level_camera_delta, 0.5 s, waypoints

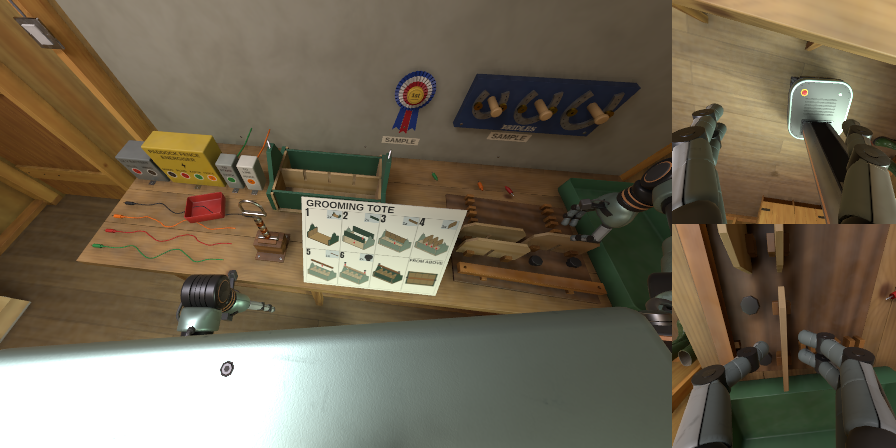R 701 593 326, 1 100 5, 15 -5 99, 32, tips 0 -25 145, 12 24 146, -12 24 146. L -269 712 119, 0 100 0, 100 0 6, 126, tips 0 75 145, 12 -74 147, -12 -74 147. Base. Camera 742, 0 86 50, 100 0 0

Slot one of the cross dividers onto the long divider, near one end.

R498502506500501500500t500501500i500500500m500499500 L500502504500500499500 B500500497
